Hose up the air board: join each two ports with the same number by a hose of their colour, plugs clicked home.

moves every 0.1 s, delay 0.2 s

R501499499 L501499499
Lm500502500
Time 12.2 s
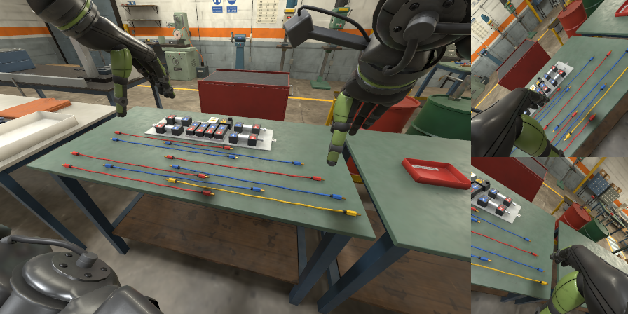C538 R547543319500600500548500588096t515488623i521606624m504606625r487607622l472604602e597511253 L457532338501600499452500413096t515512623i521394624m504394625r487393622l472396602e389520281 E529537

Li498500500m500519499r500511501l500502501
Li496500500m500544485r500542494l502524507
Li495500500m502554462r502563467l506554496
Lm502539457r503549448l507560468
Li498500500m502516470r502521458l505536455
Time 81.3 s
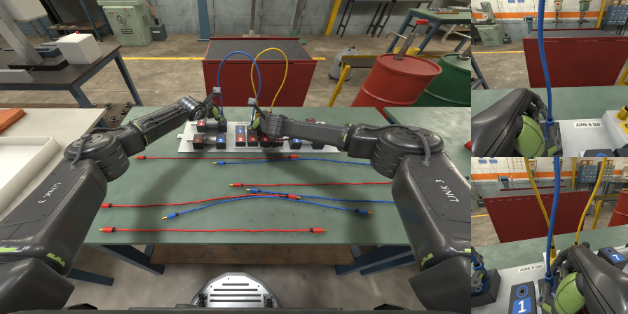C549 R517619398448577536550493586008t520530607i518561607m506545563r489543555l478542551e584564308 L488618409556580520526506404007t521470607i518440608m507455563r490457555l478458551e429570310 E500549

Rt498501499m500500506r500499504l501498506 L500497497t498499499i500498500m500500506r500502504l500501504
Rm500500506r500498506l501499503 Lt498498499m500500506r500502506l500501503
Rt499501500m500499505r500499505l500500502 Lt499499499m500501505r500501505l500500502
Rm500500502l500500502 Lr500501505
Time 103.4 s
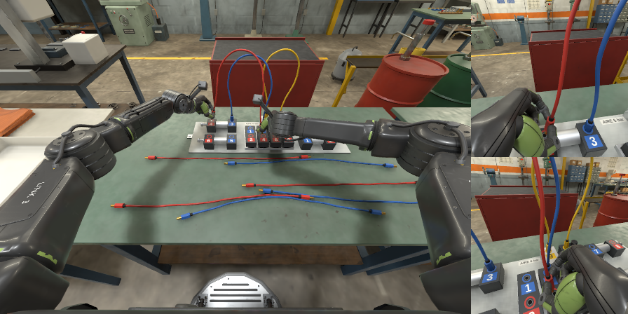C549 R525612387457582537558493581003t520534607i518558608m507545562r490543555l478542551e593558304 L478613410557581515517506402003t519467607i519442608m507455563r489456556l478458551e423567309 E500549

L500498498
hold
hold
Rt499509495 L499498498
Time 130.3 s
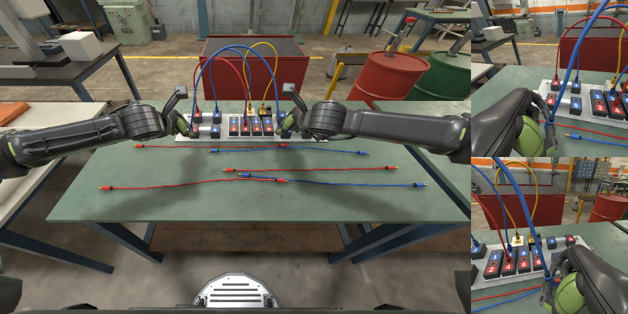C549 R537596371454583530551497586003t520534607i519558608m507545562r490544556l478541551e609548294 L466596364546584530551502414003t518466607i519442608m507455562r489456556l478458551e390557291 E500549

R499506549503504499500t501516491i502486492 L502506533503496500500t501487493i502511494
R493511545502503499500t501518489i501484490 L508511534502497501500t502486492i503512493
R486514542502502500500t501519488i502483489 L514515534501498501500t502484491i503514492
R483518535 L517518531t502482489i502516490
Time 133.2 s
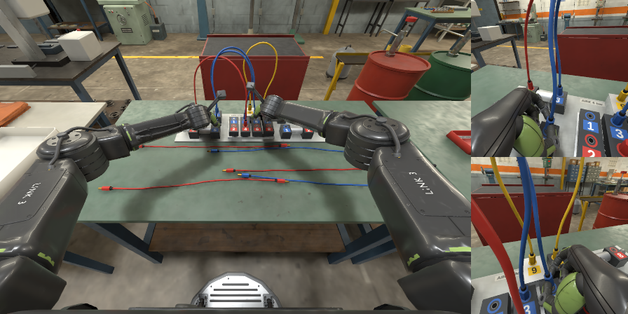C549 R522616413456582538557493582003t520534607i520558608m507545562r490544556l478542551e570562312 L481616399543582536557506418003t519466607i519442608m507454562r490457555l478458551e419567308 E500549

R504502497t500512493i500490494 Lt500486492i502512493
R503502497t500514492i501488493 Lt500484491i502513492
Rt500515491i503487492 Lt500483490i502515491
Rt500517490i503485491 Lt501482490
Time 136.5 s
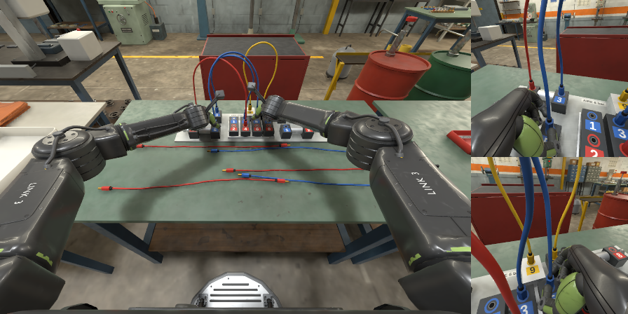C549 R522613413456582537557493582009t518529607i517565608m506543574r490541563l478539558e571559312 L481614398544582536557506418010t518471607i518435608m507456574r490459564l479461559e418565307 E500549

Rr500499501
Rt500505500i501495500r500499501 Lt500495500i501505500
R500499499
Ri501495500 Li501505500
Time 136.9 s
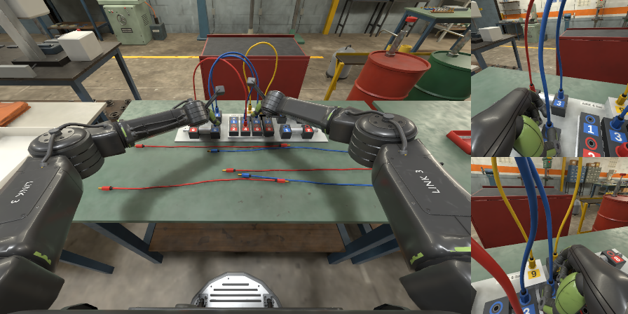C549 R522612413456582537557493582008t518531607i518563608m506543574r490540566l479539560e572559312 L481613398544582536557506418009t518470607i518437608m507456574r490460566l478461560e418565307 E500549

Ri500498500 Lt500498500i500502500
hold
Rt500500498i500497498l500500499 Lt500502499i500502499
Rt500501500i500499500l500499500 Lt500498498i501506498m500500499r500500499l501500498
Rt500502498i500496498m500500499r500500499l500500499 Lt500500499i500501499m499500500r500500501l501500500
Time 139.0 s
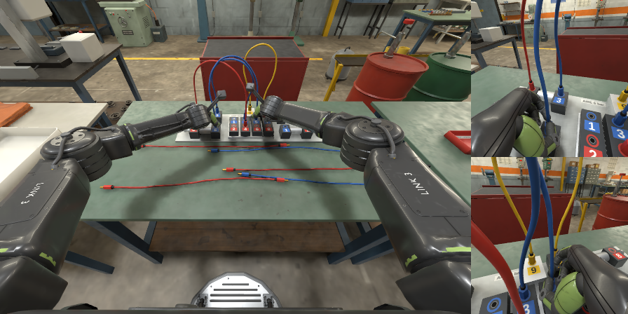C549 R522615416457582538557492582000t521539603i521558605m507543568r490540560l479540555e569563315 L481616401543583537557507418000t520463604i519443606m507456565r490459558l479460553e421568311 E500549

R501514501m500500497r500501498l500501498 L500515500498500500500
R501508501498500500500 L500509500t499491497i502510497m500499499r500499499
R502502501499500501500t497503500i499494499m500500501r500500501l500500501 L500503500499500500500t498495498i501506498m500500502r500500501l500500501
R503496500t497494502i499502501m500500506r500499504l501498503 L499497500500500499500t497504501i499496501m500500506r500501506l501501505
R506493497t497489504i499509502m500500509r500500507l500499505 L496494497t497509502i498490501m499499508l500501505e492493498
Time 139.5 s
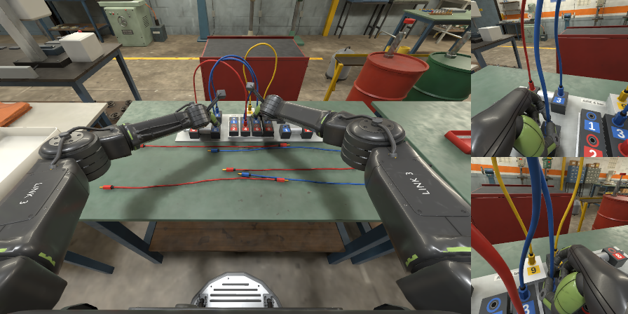C549 R522615415457582537557493582000t521539604i521557606m507543565r490541558l479541553e570562314 L481616400543583536557506418000t521463604i520443606m507455564r490459557l478459552e420567309 E500549

R509489492t497489502i498511501l500499504 L492489493501500500500t497510502i498489501m500500506e489493497
R513483486t498491501i498507501l500500503 L487483486t498508502i499494501m500501505r500500502l500500502e482492494
R517478481501500500500t499497500r499500502 L483478480t499502500r500500502
R520475475t500501500l500500502 L481475475r500500502l500500502
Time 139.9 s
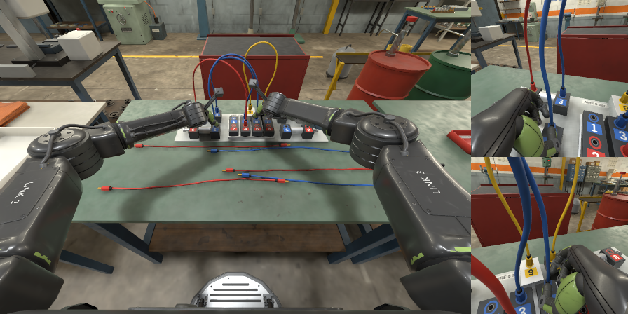C549 R525612411457582537557494582012t517528607i518566608m507543574r491540565l479539558e577558310 L478613397543583536557506418013t517472606i518434607m506456572r490460563l478460557e414564305 E500549

R521474469r500500501l500500501 L480474471r500500502l500500502
R521477462 L480477467
R518482456 L483482466e473491482
R512490451 L489490471e482493487
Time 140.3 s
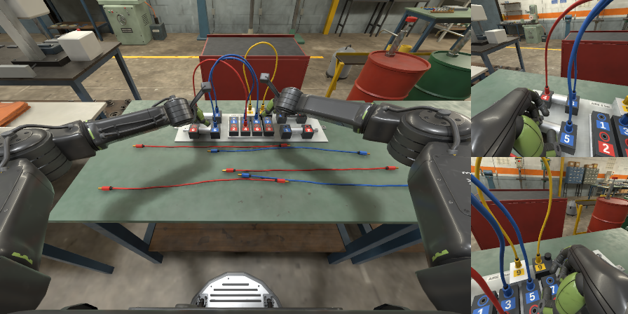C549 R534601400457582538558493581013t517527607i518567608m507543574r490540566l478539560e594552304 L470603386543582537557506418013t517473606i518433608m506457574r490460565l478460559e401560299 E500549

R508498450499499499500e526493481 L494498477499501502500
R510504455496497494500 L494504482497503507500
R515507463494494489500 L491507485495505511500
R518508474493493486500 L489507489494507514500
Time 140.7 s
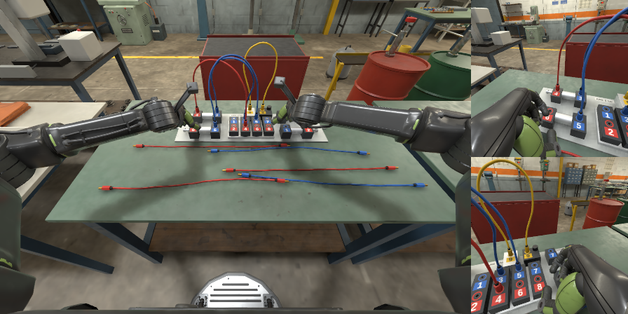C549 R539598380458583537557492582013t517527607i518567608m507543574r490540566l478539560e607547295 L465599375542584535556507417013t517473606i518433608m506457574r490460565l478460559e394557295 E500549

R519508484493493484500 L489507491493508515500
R519508490492493484500e500495499 L488506493493507515500e502489502
R519507492492493485500e500492499 L488506493494507516500e503489503
R520507491493493485500 L489506493494508516500
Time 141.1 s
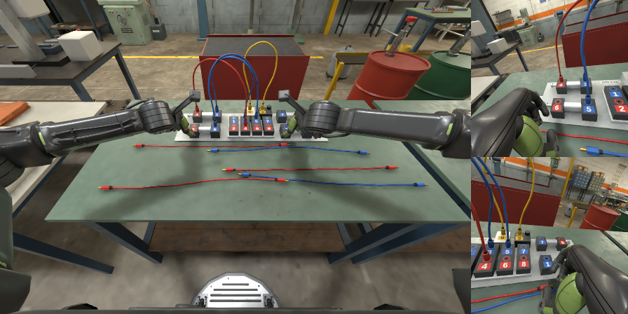C549 R547602370474593525546489588013t517527607i518567608m507543574r490540566l478539560e611544292 L460603370526594524545510411013t517473606i518433608m506457574r490460565l478460559e393553294 E500549

R520506491494492485500 L489507493493507515500
R519507491493493484500 L489508492493507515500
R519507492493493484500 L488507493494507516500
R518507492493493485500 L488507493494507516500
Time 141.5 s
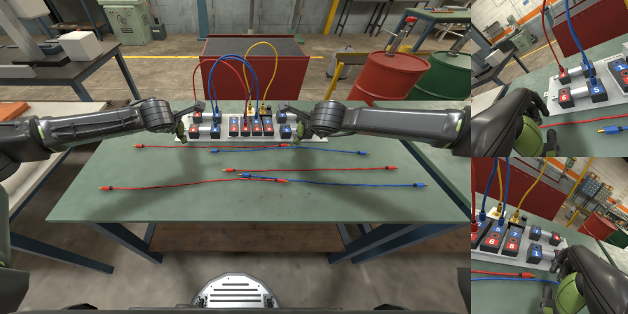C549 R557606366494599513534489594013t517527607i518567608m507543574r490540566l478539560e611542291 L454607367505599512533510406013t517473606i518433608m506457574r490460565l478460559e395551295 E500549

R518508491494493485500 L489507493494507515500
R519508491494493484500 L489507492494507515500
R519508491493493485500 L489507492494507515500e507493505
R519508491493493485500 L489508492494508516500
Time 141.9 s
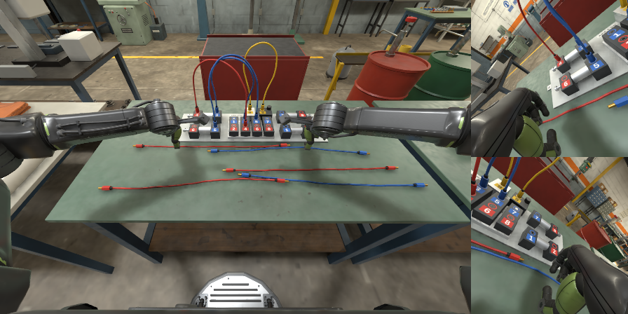C549 R567610362520598503520493598013t517527607i518567608m507543574r490540566l478539560e611540290 L447611363480598503518507402013t517473606i518433608m506457574r490460565l478460559e396550297 E500549

R518508491493493484500 L489508492493508516500
R518508491494493484500 L489508493493507515500
R518508491494493485500 L488508493494507515500
R518508490493493485500 L488509492494507515500
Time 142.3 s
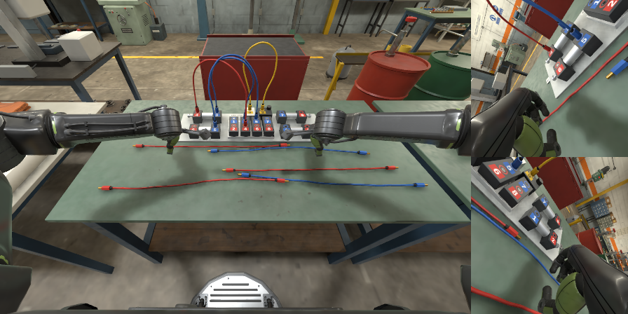C549 R577614358542591497508500600013t517527607i518567608m507543574r490540566l478539560e610539291 L441615360457590497506499400013t517473606i518433608m506457574r490460565l478460559e399548299 E500549

R518508491494493485500 L489508492494507515500
R515506492495495488500e502507500 L491507493495506512500
R511505494496496491500 L493505495497504509500
hold
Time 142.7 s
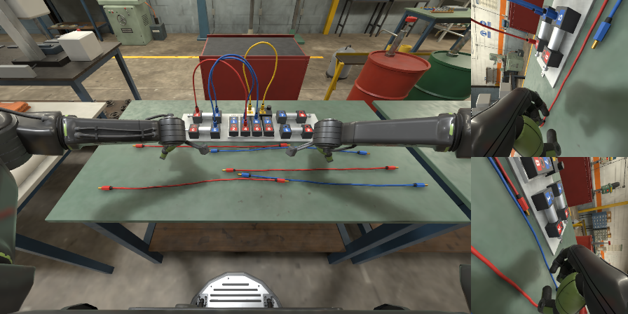C549 R585617354561579494499508600013t517527607i518567608m507543574r490540566l478539560e610541291 L436618357439579496496491400013t517473606i518433608m506457574r490460565l478460559e401548300 E500549

R501500498 L499500498
L499499499500500500500
hold
hold
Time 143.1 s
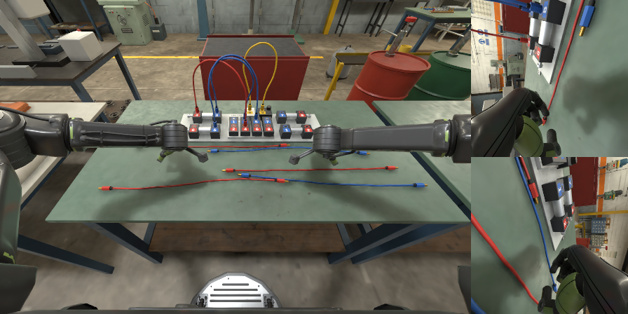C549 R587618354564577494498510599013t517527607i518567608m507543574r490540566l478539560e611542291 L435619356436576496495490401013t517473606i518433608m506457574r490460565l478460559e402548300 E500549

hold
R499499500
hold
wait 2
B501496500
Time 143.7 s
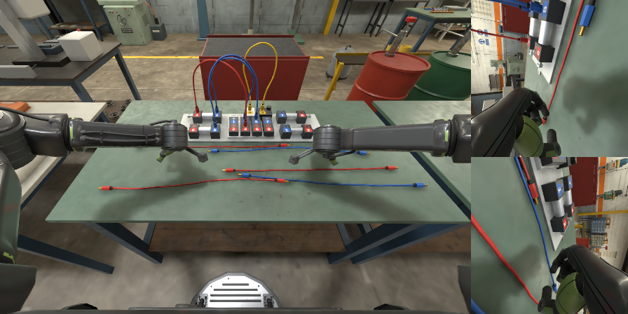C549 R586618354564577494498510599013t517527607i518567608m507543574r490540566l478539560e610542291 L435619356436576496495490401013t517473606i518433608m506457574r490460565l478460559e402548300 E500549

B505486500
B510473500
B515460500
B518451500
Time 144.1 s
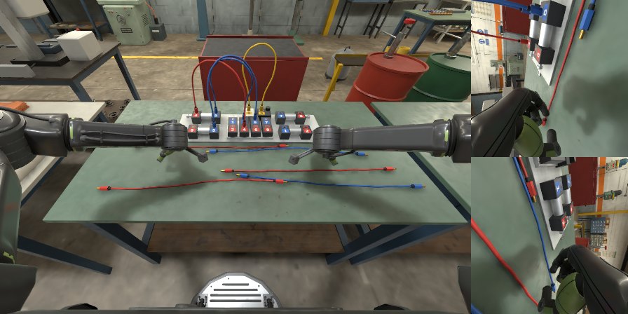C549 R588618355564576494498510600013t517527607i518567608m507543574r490540566l478539560e611542292 L436619357436577496495490401013t517473606i518433608m506457574r490460565l478460559e402548301 E500549

R504501500 B519447500
B519446500
B518450500
B516457500
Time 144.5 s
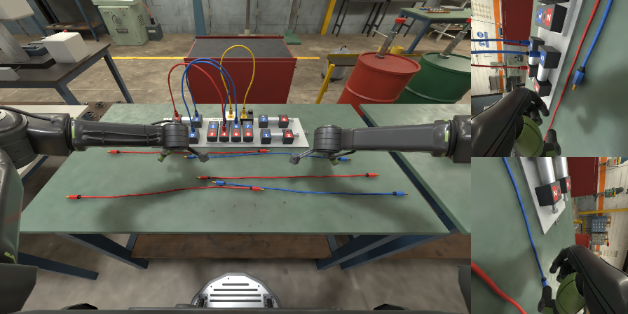C549 R586619354564577494498510599013t517527607i518567608m507543574r490540566l478539560e610542291 L435619356435576496495490401013t517473606i518433608m506457574r490460565l478460559e401548300 E500549

L497499498 B512467500
B507479500
hold
hold
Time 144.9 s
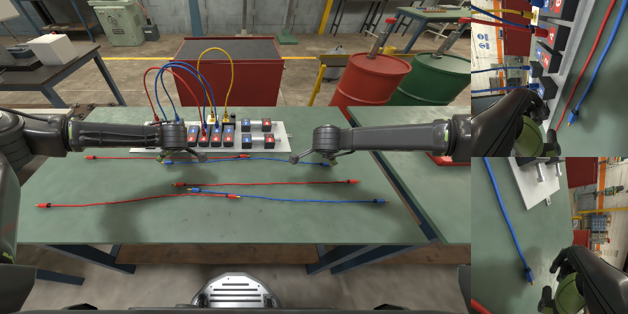C549 R585619353564577494498510599013t517527607i518567608m507543574r490540566l478539560e608541291 L434619356435576495495490401013t517473606i518433608m506457574r490460565l478460559e399548299 E500549

hold
hold
hold
hold
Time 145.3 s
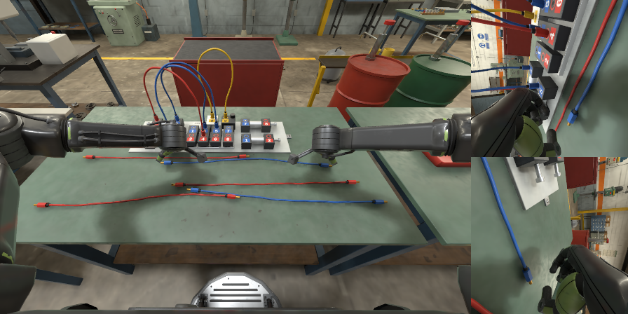C549 R586618354564576494498510600013t517527607i518567608m507543574r490540566l478539560e611541292 L435619356436577496495490401013t517473606i518433608m506457574r490460565l478460559e403548301 E500549

hold
hold
hold
hold
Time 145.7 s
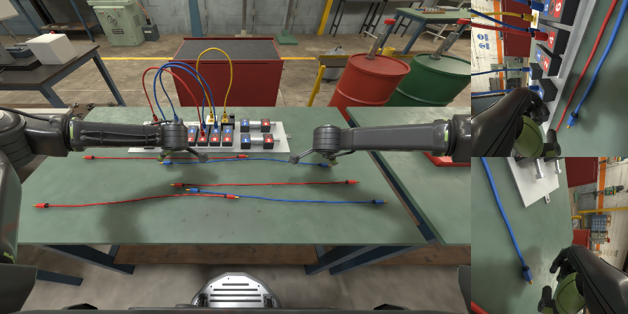C549 R586619354564577494498510599013t517527607i518567608m507543574r490540566l478539560e610542291 L435619356435576496495490401013t517473606i518433608m506457574r490460565l478460559e402548300 E500549

L499515497500495500500
L499530496500492500500
L500526497500494500500
R500500499500501500500 L500514498
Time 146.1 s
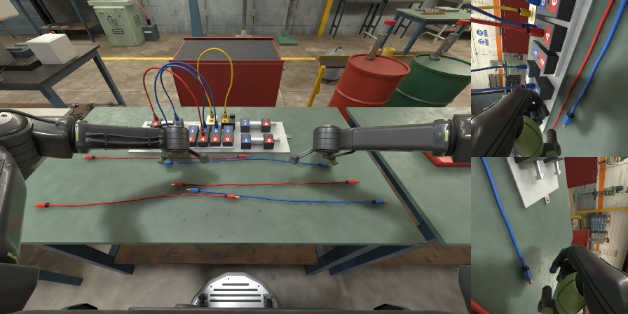C549 R586618354564577494498510600013t517527607i518567608m507543574r490540566l478539560e610542292 L435626356436576491501490401013t517473606i518433608m506457574r490460565l478460559e404552302 E500549

R499506499500505500500 L500505493
R498514499500509500500 L500501488
R499518499500510499500 L500499486
R499517500500510499500 L500499485e497498498
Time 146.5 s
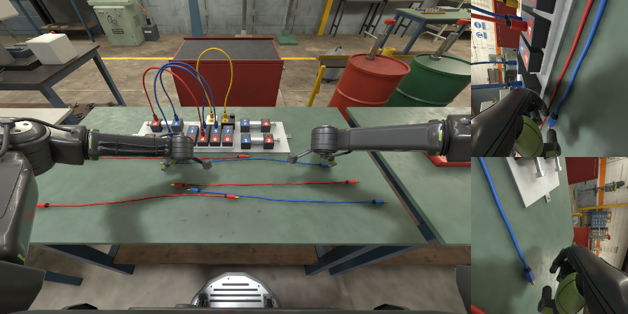C549 R586622354563577489505510599013t517527607i518567608m507543574r490540566l478539560e608543294 L435630353436576490503490401013t517473606i518433608m506457574r490460565l478460559e404555302 E500549

R499514500 L500500485e498497499
R499512499500502500500 L500501487
R499511498 L500505493
R499507499 L500505501
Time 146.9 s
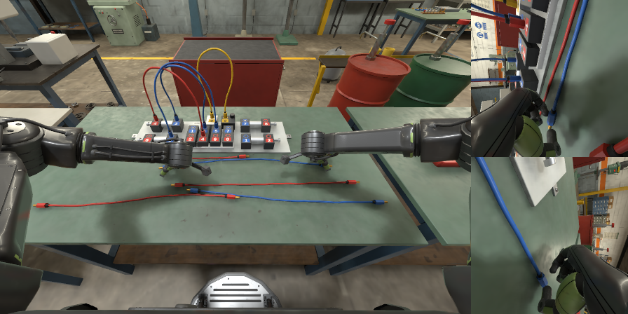C549 R586628354562576483515510598013t517527607i518567608m507543574r490540566l478539560e604547297 L435629347436576490503490401013t517473606i518433608m506457574r490460565l478460559e403554301 E500549

R500505499 L500505502
hold
R500501499
Rt500504500i500496501 Lt501495500i501504500
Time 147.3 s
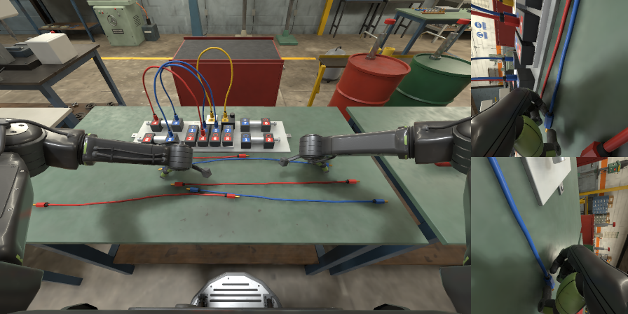C549 R586630354562576483515510598012t517527607i517566607m507543574r490540566l478539560e604549298 L435631348436576490503490401013t517473606i517434607m506457574r490460565l478460559e403555302 E500549

hold
Ri500495500 L500501499i500504500
Rt500503500i500495500 Lt500498500i500504500
Ri500495500 Li500504500
Rt500502499i500495500 Lt500501500i500502500
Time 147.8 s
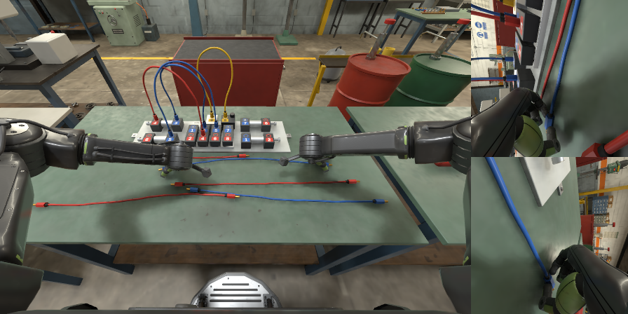C549 R586630354562576483515510598006t517532607i518562608m507543574r490540566l478539560e604549298 L435631348436576490503490401006t518468606i518437607m506457574r490460565l478460559e403555302 E500549

Rt500498499i500499500 Lt501496498i501504498m500500499r500500499l501500499
Rt501505497i501494497m500500499r500500498l501500499 Lt501490495i502510495m500500497r500500497l501500498
Rt502512494i503489493m500500497r500500497l501500497 Lt502485492i503514492l501500497
Rt502516492i503486491 Li502512494m500500497r500500497
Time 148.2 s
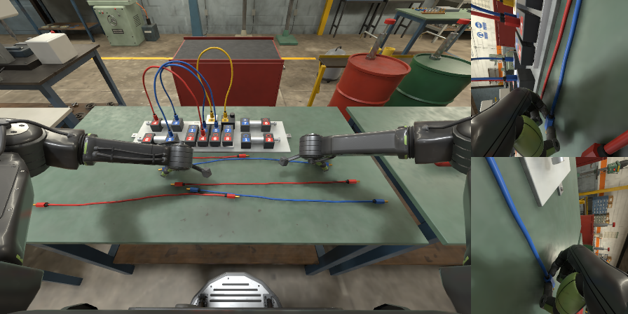C549 R586630354562576483515510598005t517532606i518560608m507543574r490540566l478539560e604549298 L435631348436576490503490401004t518468606i518440606m506457574r490460565l479460559e403555302 E500549

Ri502486492m500500497r500500497l501500497 Lt502484492i502514494m500500497r500500497l500500498
R500502498t501516491i501486493m500500497r500500497 L500501499m500500497l500500498
Rm500500497r500500497l501500498 Lt501486492i502512494m500500497r500500497l500500498
Rt502516491m500500497r500500497l500500498 Lt502484490i503514492m500500497l500499498
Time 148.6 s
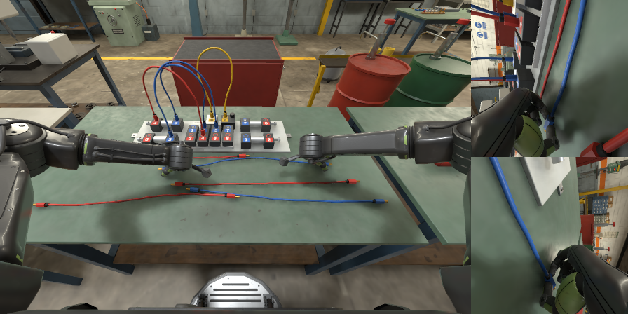C549 R586630355562576483515509598002t518534606i521558607m507544570r490540562l479539556e604549298 L435631348436576490503490401002t518466607i518441607m507457569r491460561l479460555e403555302 E500549

Ri501485492m500500497l500500498 Lm500500497r500499497l500499498
Rm500500497r500501497l500501498 Lm500500497l500499498
R500503498 Lr499499498l500499498
Rm500501497l500501499 Lm500499498r499499499
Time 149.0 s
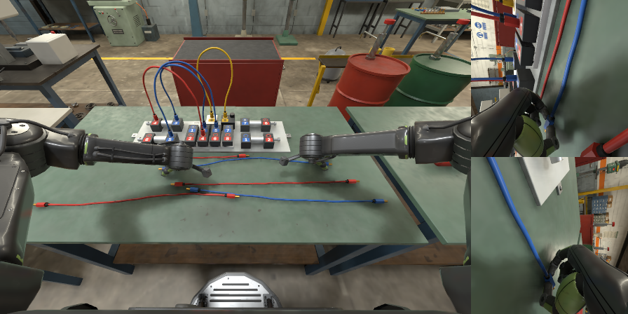C549 R586630354562576483515510598003t518533607i518558607m507544566r491540559l479539553e604549298 L435631348436576490503490401002t518467606i518442607m507457565r491459557l479459553e403555302 E500549

R499497498500499501500t502521487i504482489r499501499l500501499 L500497499t503479487i504517489
R498490498501497502500t502522486i504481488r499501499 L501489499501500498500t503478486i504518489m500499499r500498499
R495479498502496505500i504481488m500501499l500501499 L502477500502499494500t502479487i504518490m500499499
R491470498502495510500t502517489i503485491m500501499r500501498l500501499 L503469499502498490500t501483490i503514493r500499499l500499499
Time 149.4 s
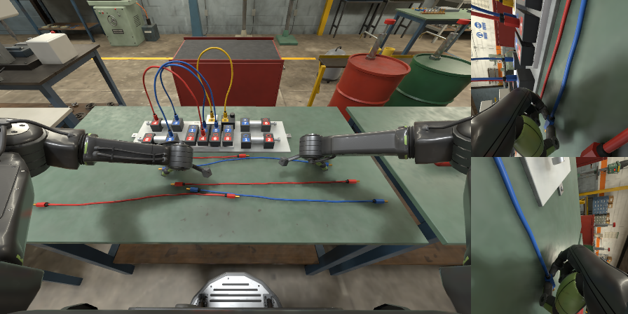C549 R585630354562577484513510599003t518533607i518558608m507545563r490541557l479541552e605548297 L435630348437577490503490401003t518466607i518442607m507456563r490458556l478458551e402554301 E500549

R489469497501495514500t501513493i502489494m500501498l500501499 L504468499501498486500t501488493i502510495m500499498r500499499
R489473497500497517500t501512494i502490495m500500499r500501499 L504472500500498483500i502509495m500500499e480486484
R490478498499498519500 L503477501499498481500
R490480499498499519500t501512493m500500501 L503480502499498481500m500500501
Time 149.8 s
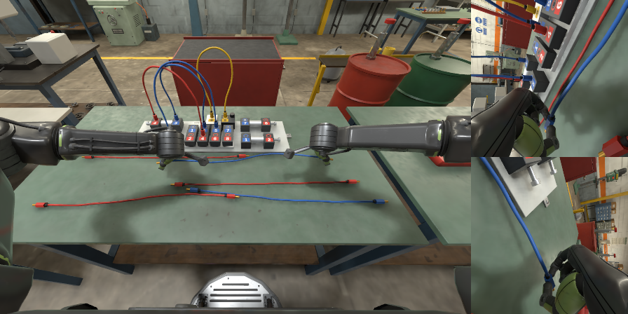C549 R580618354546588490504509599003t518533607i519558608m507546561r490542556l478542551e613542290 L438618348454588490504491400003t518466607i518442608m507454561r490457555l478457550e395549295 E500549

R490482498498499519500 L504482500498498481500
R489481498499500519500 L504481500499498481500
R487482497499502518500 L505482500500497481500
R484482497500504518500 L507483500500495482500
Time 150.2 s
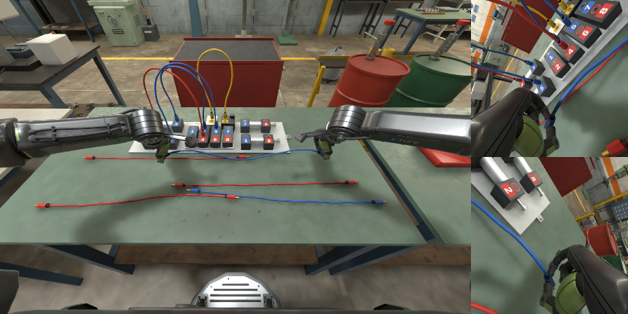C549 R575612353523597488500512599003t518534607i520558608m507546562r490543556l478542550e619542281 L440612348478597487504488401003t518466607i519442608m507455562r490457555l478457550e387548287 E500549

R482483497500506518500 L508484501500494482500
R481485497500508517500 L510485501501493483500
R479486497501509517500 L511485500502492483500
R478486496502510516500 L513486500503491484500
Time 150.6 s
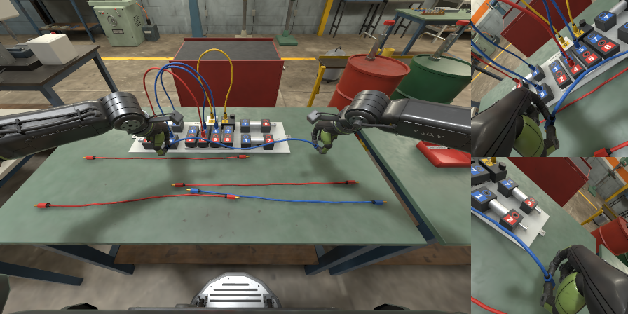C549 R566604352492599487505513599003t518534607i520558608m507546562r490543556l478542550e622542278 L445604349509599487509487401003t518466607i519442608m507454562r490457555l478457550e383549282 E500549

R477487496504511515500 L514487499504490485500e498500496
R475489496505512514500e500500499 L517489499506490486500e498500497
R473490497506513513500 L518490499507489488500
R472491498508514511500 L520491500508487489500
